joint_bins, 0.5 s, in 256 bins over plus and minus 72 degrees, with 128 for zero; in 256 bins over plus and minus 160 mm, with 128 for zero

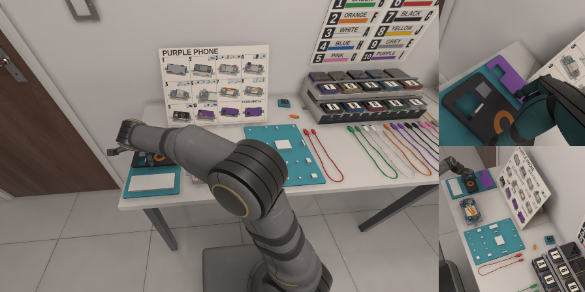R joints -44 25 4 89 -39 46 69, 462 340 47, 0 0 -100, 100 2 0, 54, tips 15 -6 105, 13 86 105, 5 36 62. Torso joints 385. Base. Head -5 48. Camera 18 153 555, 67 -6 -74, -9 -100 0

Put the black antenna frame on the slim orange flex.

128 129 127 130 126 125 131 186 128 127 128 128 128 128 128 128 128 128 128 128 128 128 128
